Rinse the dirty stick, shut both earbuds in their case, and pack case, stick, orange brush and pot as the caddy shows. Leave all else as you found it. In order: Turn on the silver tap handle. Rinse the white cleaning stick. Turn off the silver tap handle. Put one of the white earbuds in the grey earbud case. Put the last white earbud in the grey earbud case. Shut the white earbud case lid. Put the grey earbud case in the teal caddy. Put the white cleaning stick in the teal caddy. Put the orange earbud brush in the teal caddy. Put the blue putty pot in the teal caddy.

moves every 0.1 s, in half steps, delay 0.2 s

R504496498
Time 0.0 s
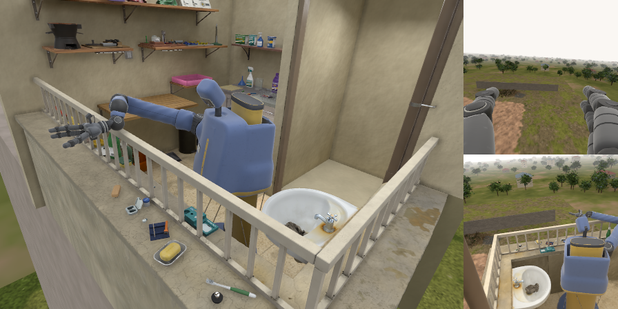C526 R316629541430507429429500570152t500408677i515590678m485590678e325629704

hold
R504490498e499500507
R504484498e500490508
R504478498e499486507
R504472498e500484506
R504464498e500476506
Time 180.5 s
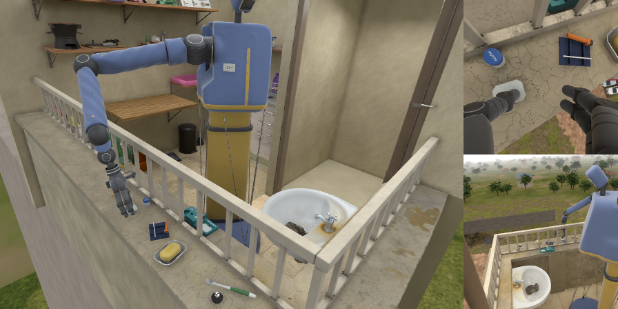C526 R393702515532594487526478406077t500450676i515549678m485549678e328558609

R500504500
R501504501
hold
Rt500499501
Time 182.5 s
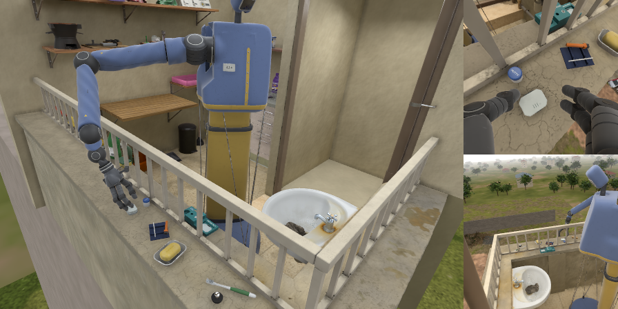C526 R391700529553585492503489401077t500449677i515549678m485549678e324556619

hold
hold
hold
R502506504
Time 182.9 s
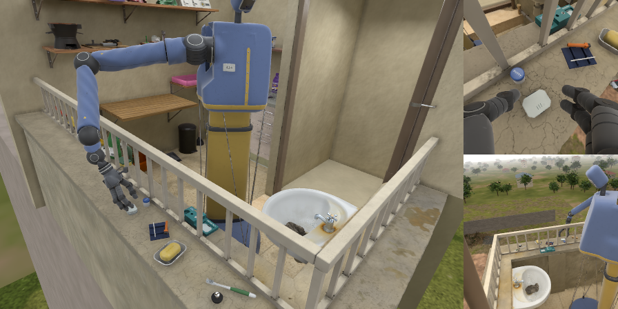C526 R391700529554584492502489401077t500449677i515549678m485549678e324556619

R502516504
R502524504
R502528504499500501500e508512480
R503528503
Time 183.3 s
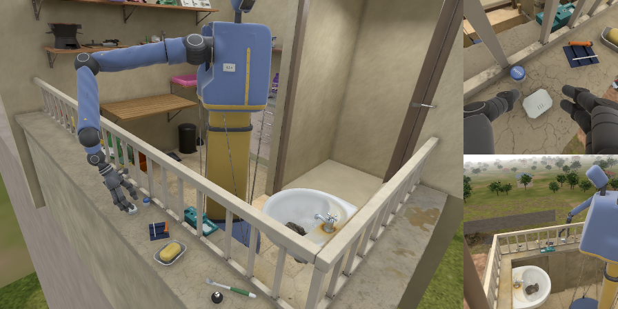C526 R391704529554584492502490401077t500449677i515549678m485549678e325558618

R504522501
R502516504
R500510503
hold
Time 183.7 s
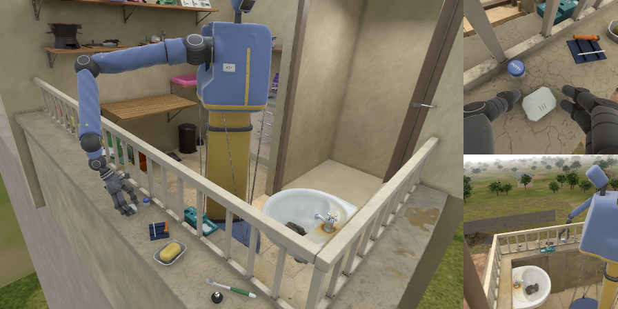C526 R392709529554584492502489401077t500449677i515549678m485549678e326560616

Rt500505496i500492491m500495496
Ri500490489
Rt500506494i500494492m500494493
Rt500505493i500498496m500495493
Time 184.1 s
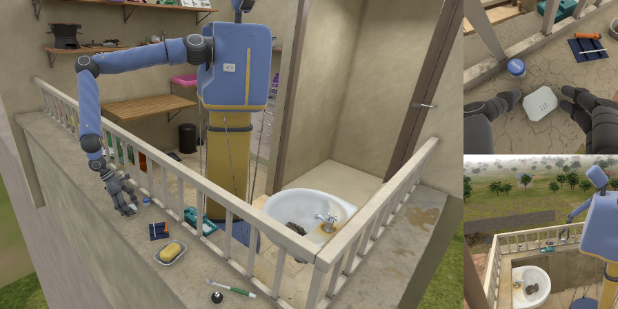C526 R391710530554584492502490401067t500453674i515541671m485545675e326560615

Rt500504496i500499500m500499500
Rt500504499i500496498m500498500
Rt500507501i500494498m500494501
Rt500509499i500493497m500492498
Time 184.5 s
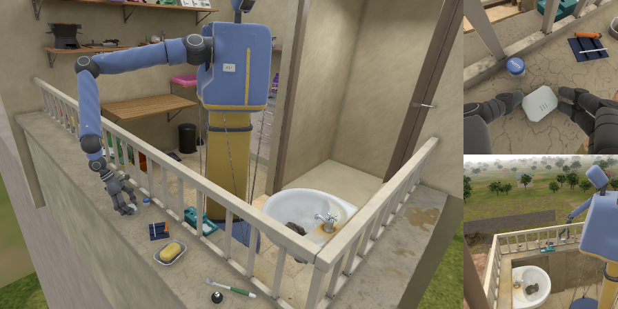C526 R391710530554584492502489401060t500458669i515539668m485542672e326560615

Rm500492499
Rt500508497i500496498m500491497
Rt500507497
Rt500506498i500499499m500491497
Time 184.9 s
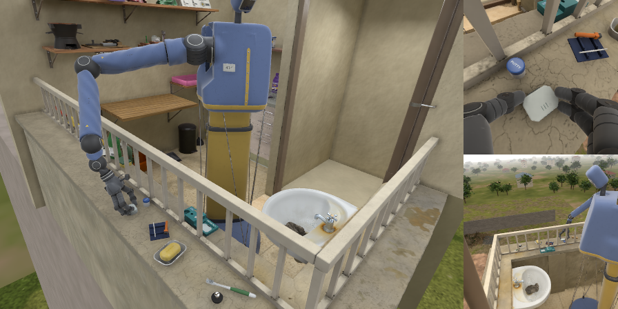C526 R391710529554584492502489401053t500461669i515532665m485542672e326560615

R503494503t500504498m500492497
R503490503t500503499i500502500m500493498
R501484501t500503499m500494499
R501474501t500502499i500503500m500495499
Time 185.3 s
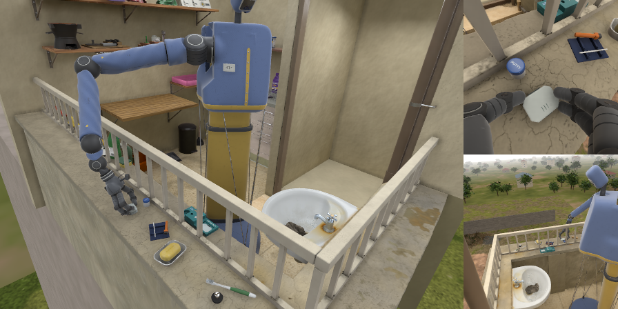C526 R392710530554584492502489401053t500461668i515531664m485542670e326560616

R501464501t500501499i500503500m500496499
R501458501t500500499m500497499
R501460501i500502501
R502468504t500500501i500502500m500498500
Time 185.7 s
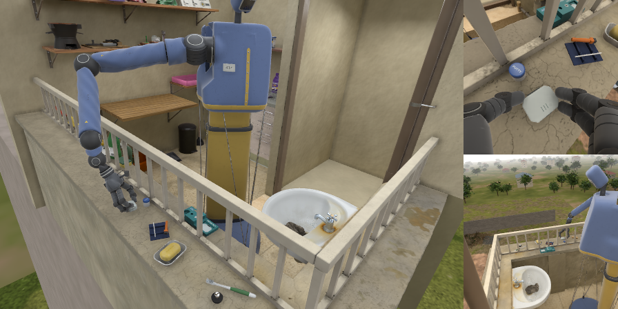C526 R392703529554584492502489401056t500459668i515534664m485542670e324557618

R503478503m500499500
R501488501
hold
Rt500502497i500500499m500498498
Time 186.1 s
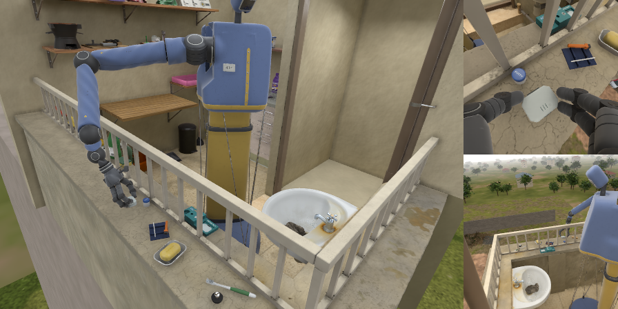C526 R392699530554584492502489401058t500458669i515536664m485542670e324555620

hold
Rt500502498i500499499
hold
hold
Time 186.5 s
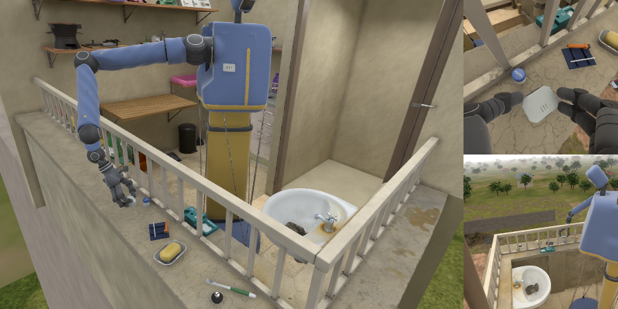C526 R391699529554584492502489401057t500459667i515536663m485542669e324555620

R510478495494496503500t500501500
R519456488486490506500i500501500
R528436479479486511500
R535422475476482513500t500501500
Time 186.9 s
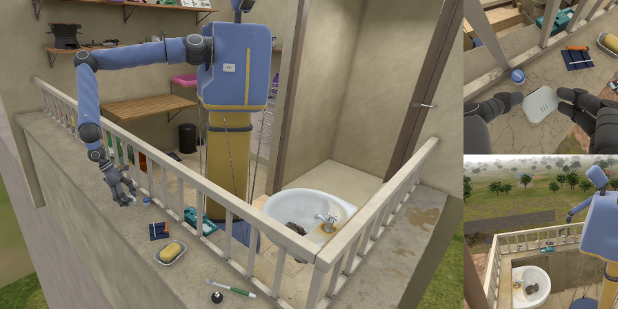C526 R393695528552585490506484401058t500458667i515536663m485542669e323553621

R540414472474480514500
R543414469474478514500
R543416469474478514500
R546416466472478515500
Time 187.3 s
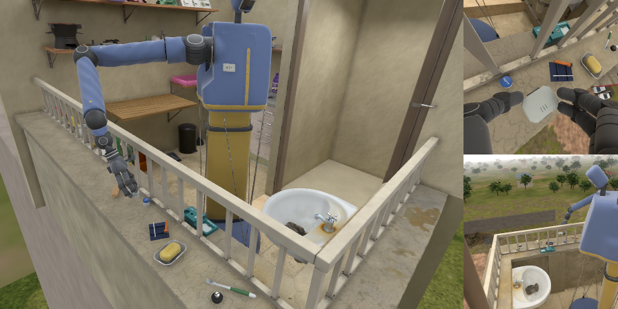C526 R401678521546587480522468408058t500458667i515536663m485541669e321548625

R549420469475478515500
R551422469475478515500t500501500
R551424469475476515500
R553426470475476515500e504488481
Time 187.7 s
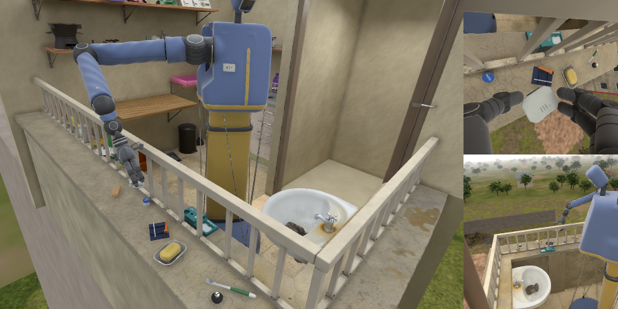C526 R410661513540587471541454421058t500458667i515536663m485541669e321546624

R556428470475476515500e506494479
R557428469474476516500e508496474
R559436473476476516500e508502474
R559438476478474515500e509504473
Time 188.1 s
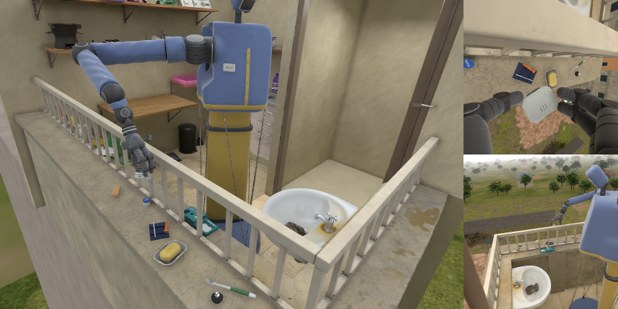C526 R422646506536585461560447440058t500458668i515536663m485541669e323545619

R560444480479474516500e509498467
R565446481476474516500e513502466
R563448482478474518500e512502464
R563454491481474518500
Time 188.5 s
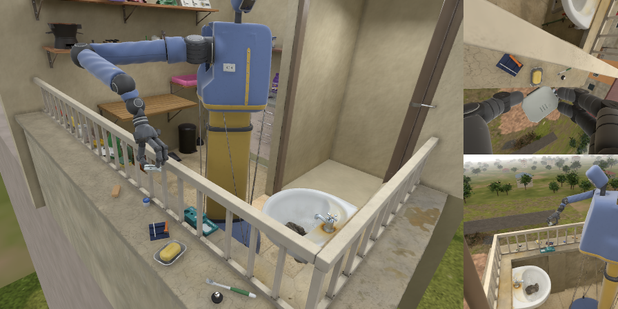C526 R434634500534582454576447462058t500458668i515536663m485541669e326546612

R565460492481474518500
R566464497482474519500
R565472501482474519500
R567476505485472519500
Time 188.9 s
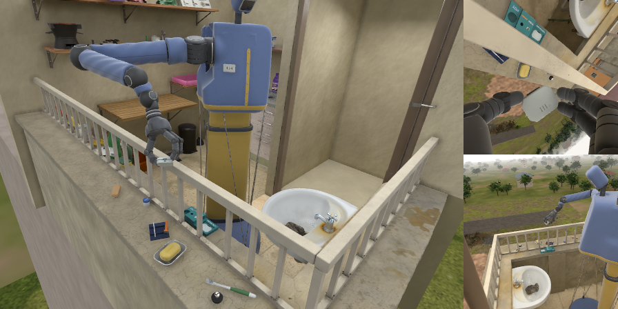C526 R448626498533580450588455486058t500458668i515536663m485541669e330546601

R567480508486472520500
R564486511488472522500
R566492515488472522500
R564496516491472522500e534500447
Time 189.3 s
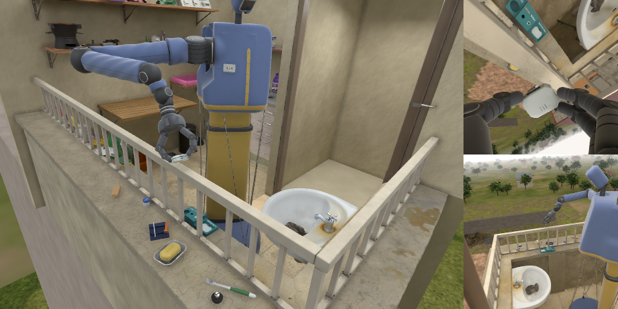C526 R461622499532579448594469510058t500458668i515536663m485541669e337547589

R563502518492470523500e535498445
R563506518494470521500e544498445
R559512519495472523500
R554514518496472524500
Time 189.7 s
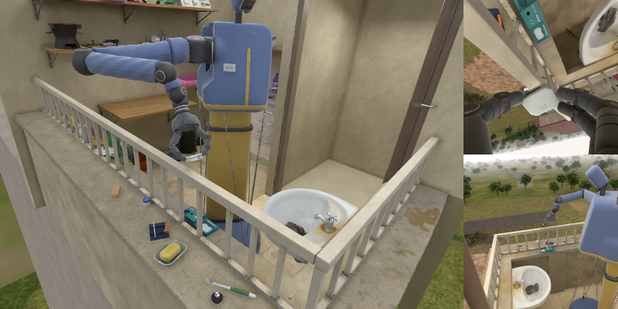C526 R476624502530581450593488535058t500458668i515536663m485541669e346547576

R551520518498472526500
R549524515501472525500
R544526514501472525500
R540530513501474525500
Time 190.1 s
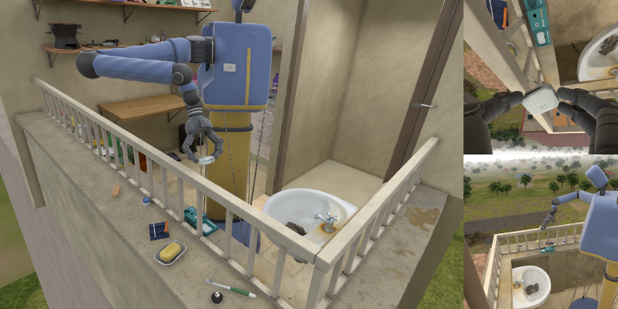C526 R485628505525585454585502552058t500458668i515536663m485541669e358548562

R539534512504474525500e562488446
R534536510505474527500e563468444
R531538508505474527500e569462447
R529542508508474527500e569456447
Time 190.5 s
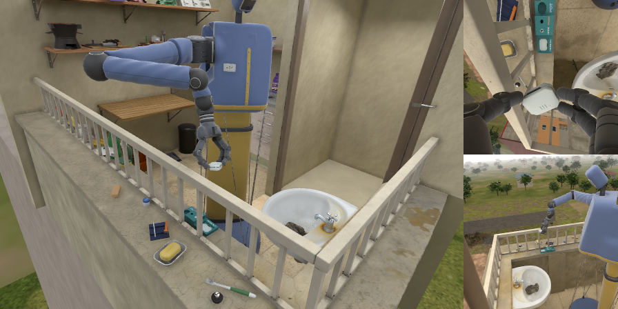C526 R493636507517590460571516568058t500458668i515536663m485541669e373544549

R524544504508474527500e576444448
R520546502509474525500e576452454
R518548501509476525500e585456456
R514552500511476527500e584470461
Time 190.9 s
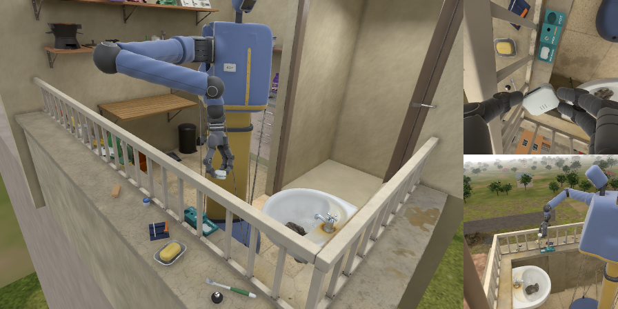C526 R498647507506595468552524582058t500458668i515536663m485541669e390534538

R513550498512476528500e584492463
R511552500514476526500e591494465
R510558498514478526500e594488467
R507556496514478526500e593500472
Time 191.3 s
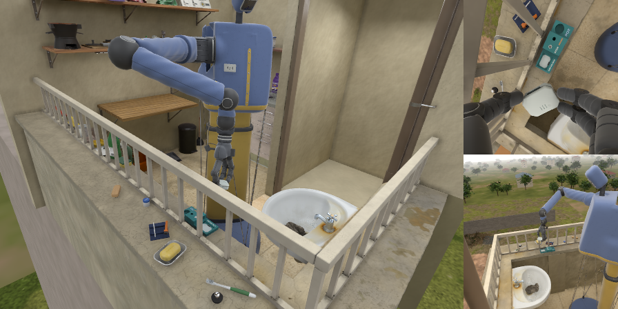C526 R500659507492597477531524592058t500458668i515536663m485541669e410529529

R504560498515478528500e586524476
R503562500516478526500e586538479
R501562499516480526500e589540482
R500562497516480526500e594540484
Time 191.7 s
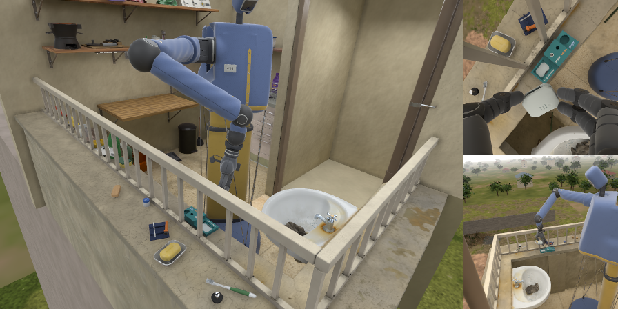C526 R500674506475596487508516598058t500458668i515536663m485541669e430532524

R500568500519480526500e614530487
R499566499519482526500
R497564497518484525500e609544498
R493566502518484525500
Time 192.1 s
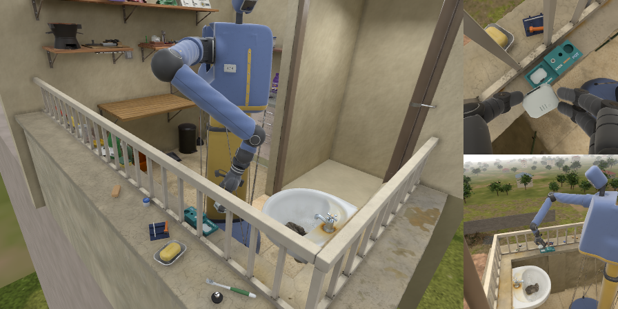C526 R499687505459591495494503600058t500458668i515536663m485541669e452539521

R494552500515486519500
R496538502510492515500
R497518503506496508500
hold
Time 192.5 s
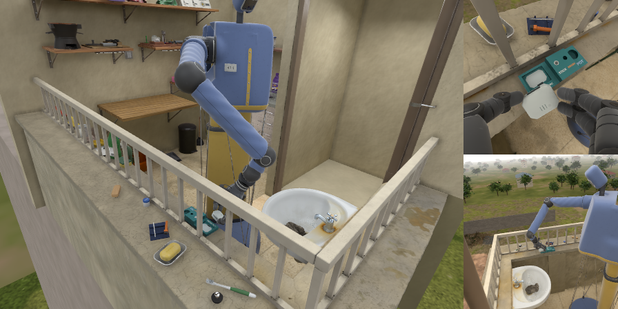C526 R497699505446584501486489598058t500458668i515536663m485541669e469550522

hold
hold
hold
R491498497
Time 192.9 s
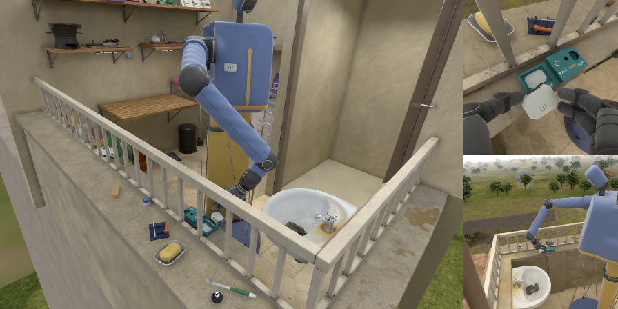C526 R497700505446584501485488598058t500458668i515536663m485541669e470551522

R480500492
R466500487
R459500486497500500500
R459502489
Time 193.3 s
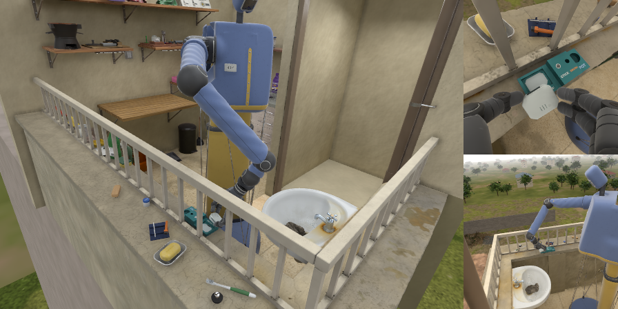C526 R492701503446584501485488598058t500458668i515536663m485541669e467551522

R469506492500502500500
R480508495
R490506499
R497502503
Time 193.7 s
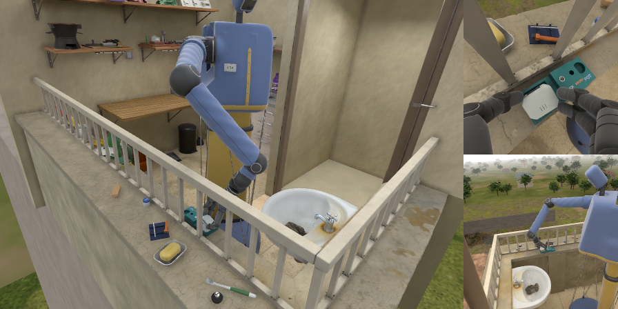C526 R485702500446584502486489598058t500458668i515536663m485541669e462551522

hold
hold
hold
hold
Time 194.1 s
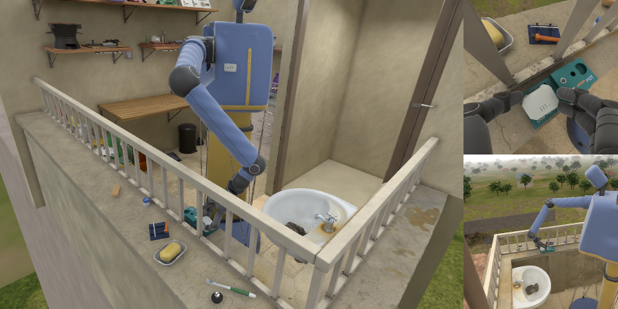C526 R484703500446584501486489598058t500458668i515536663m485541669e461552522

R500500503
R499504504
R499506504
R500506503
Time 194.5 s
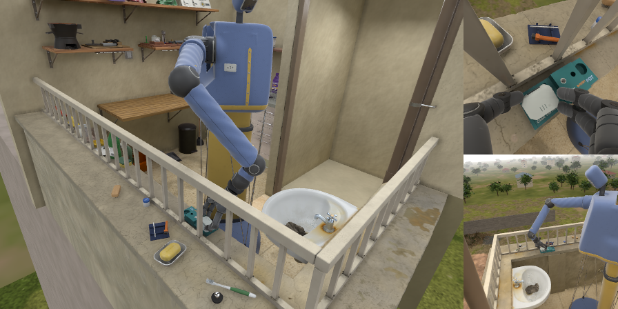C526 R484704501446584502486489598058t500458668i515536663m485541669e461552522

R497504503
R494504503
R493504502
R496504502
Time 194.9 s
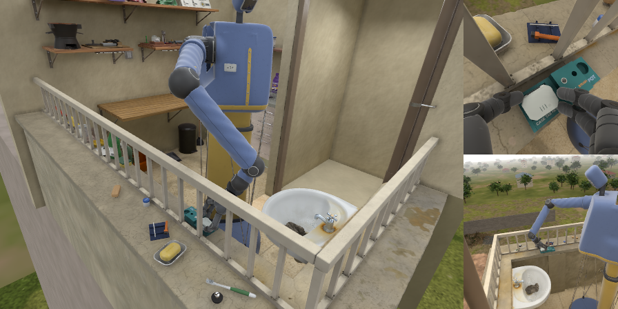C526 R483706501446584501486489598058t500458668i515536663m485541669e461554522

R496504502
R499504501
R500504503
R500504503
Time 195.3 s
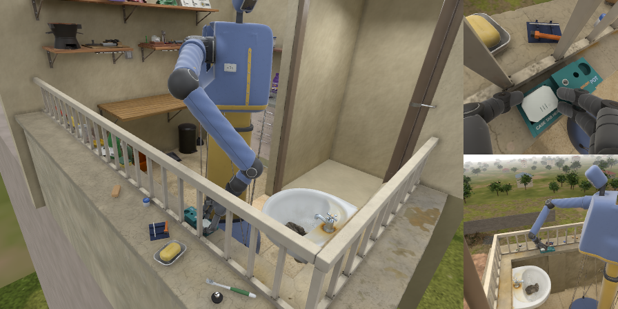C526 R482707501446584501486489598058t500458667i515536663m485541669e460555522

hold
hold
hold
R500500503m500499500
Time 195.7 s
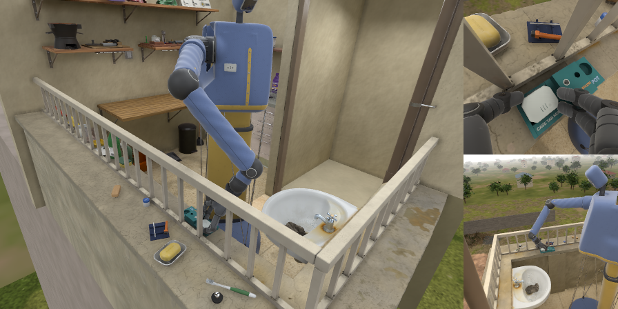C526 R482707500446584501486490598058t500459667i515536663m485541669e460555522

R502498504
R502496504t500499501i500501501m500501501
R503494503t500498503i500502504m500502504e511498500
R503492503t500497505i500504506m500501504e508498500
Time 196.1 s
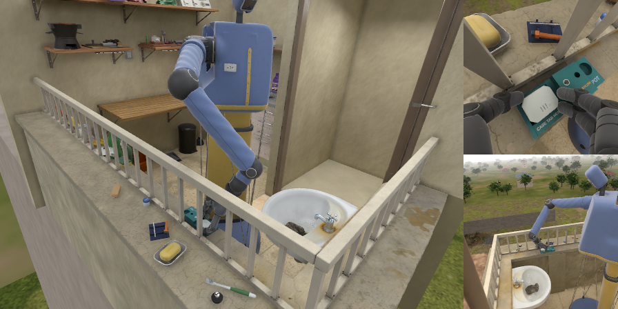C526 R482707501446584501486490598058t500458667i515537663m485542669e460555522

R506492503t500495507i500503507m500504507
R506492503t500494508i500503509m500502505
R503496503i500502506
R501496501t500499501i500504505
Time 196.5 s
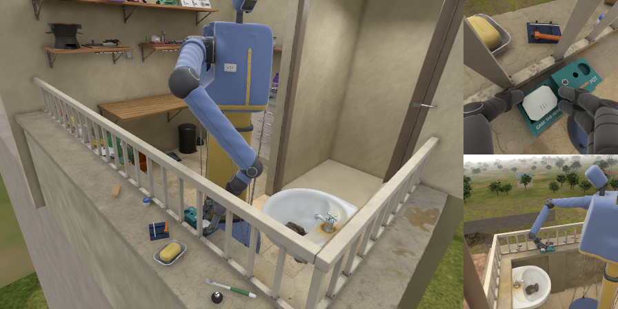C526 R482706501446584501486489598068t500453675i515542672m485547676e461553522

R501490501
R501480501t500489500i500500502m500496500
R502466504t500501499i500502501m500499500
R502456504
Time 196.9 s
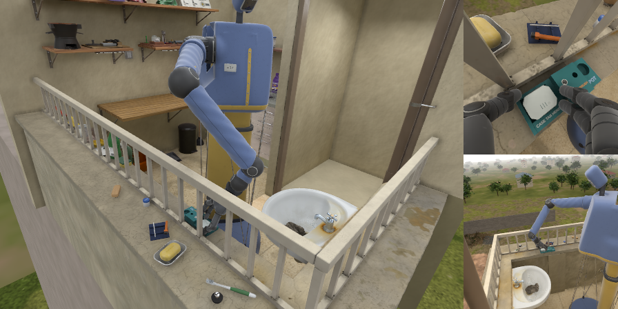C526 R483704501446584501486489598072t500450676i515545677m485546677e460552522

R502456504m500501500
R503460506
R503476506
R503490503
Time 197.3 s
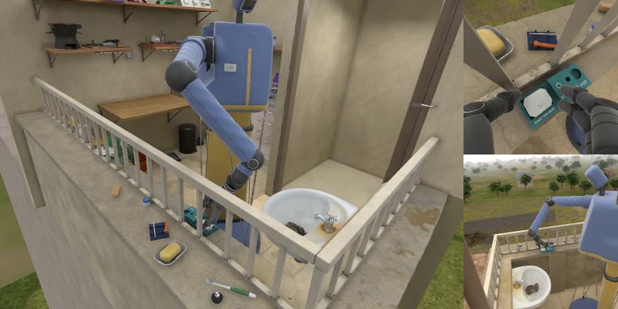C526 R483696501446584501486489598070t500453675i515545677m485545677e458546521

hold
hold
hold
R502474507497494494500t500504495i500496494m500497494
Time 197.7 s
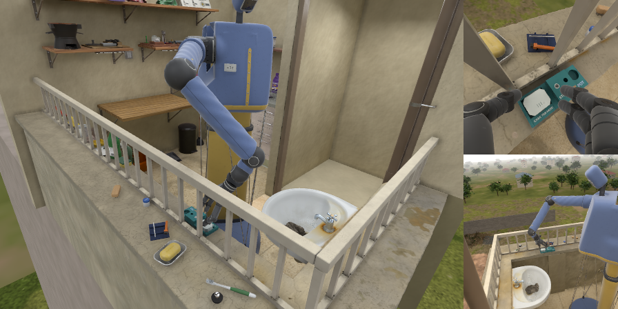C526 R483695501446584501486489598070t500453675i515545677m485545677e458545521

R502448513494488489500t500509489i500488483m500489483
R501418517491480483500t500511484m500489484
R501404523489476479500t500510488i500490490m500490490e410402508
R498390526489474476500t500506493i500491497m500490497e401392517
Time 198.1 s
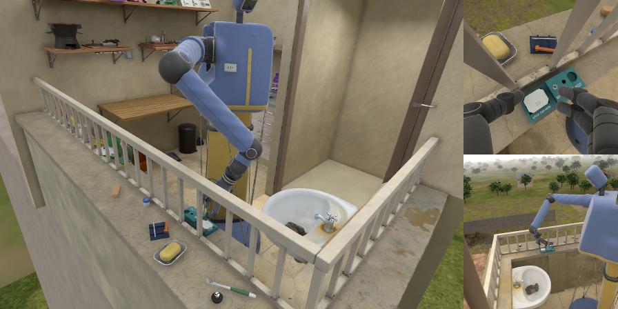C526 R483686503452588493476494597050t500462665i515534663m485534663e448535521

R498388528491472478500t500504498i500488499m500487499
R497388530489470479500t500503500i500487500m500488500
R492390529488470481500t500505501i500488500m500488500
R485392525488468483500t500508500i500495500m500495500e385422549
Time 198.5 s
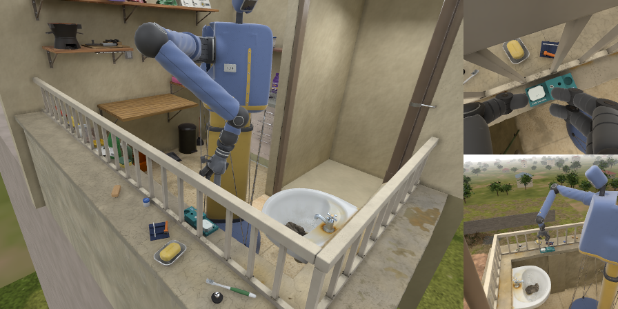C526 R483662508471593477456508590031t500469658i515522660m485522660e427512526

R478394520488468486500t500512500i500494500m500495500e383430557
R466400510488468489500t500511500m500497500e368446568
R453410497490466490500t500500499i500499500m500499500e351462582
R441428481493468493500t500501498i500495498m500495498
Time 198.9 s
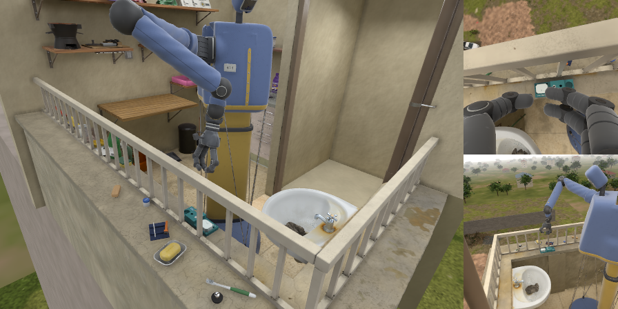C526 R478640511488592463438522575012t500480659i515514661m485515660e401496539

R432444467496468496500t500504500i500499500m500499500
R424464453497468500500t500505501
R418482442500468503500t500505501e380532587
R420506436504466504500t500502500i500501500e395562574
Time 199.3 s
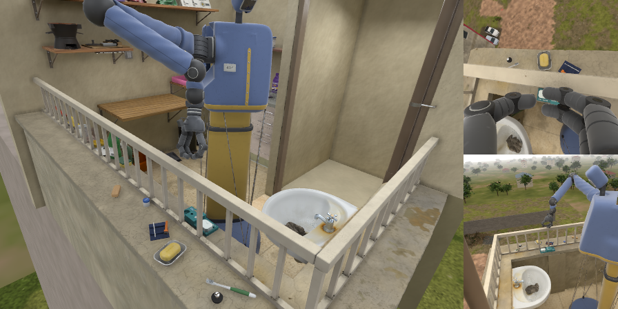C526 R461627503502591459420526555006t500484659i515512660m485513660e371495558

R424526437507466504500e408596559
R430552446510466504500e436594539
R441570455511464505500
R454584465511464505500
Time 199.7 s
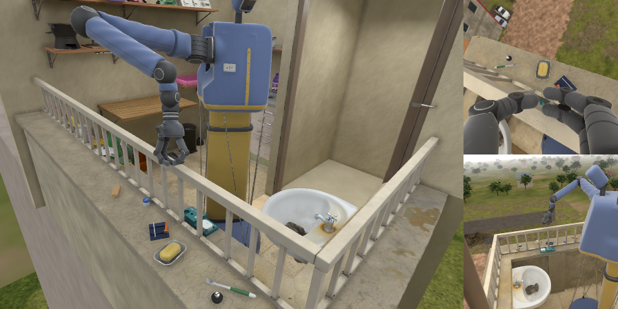C526 R447634491508593465410521537005t500485659i515513660m485513660e354510570

R462592476511464505500
R470598485513466504500e513540477
R474602492511466502500e523536470
R477606498511468502500
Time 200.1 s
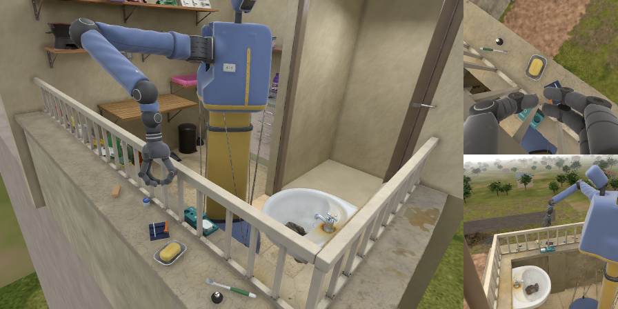C526 R437654485512597478402516513005t500485659i515513660m485513660e354519567

R480606501513468501500
R482604505511470500500
R482604508510472498500
R482604510511472497500e538552462
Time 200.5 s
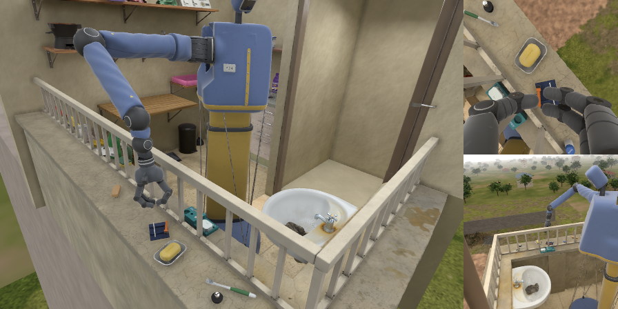C526 R432678485516598492402515491005t500485659i515513660m485513660e361529559

R485602513511474497500
R488584510508478497500e530566474
R490564510507484498500e518564490
R495536509503490500500e511544494
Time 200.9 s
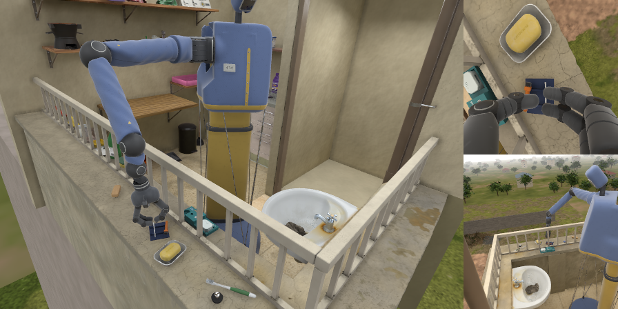C526 R428702487519598505406519472005t500485659i515513660m485513660e368540552

R499512504e507522496
Re504506498
hold
R503496503
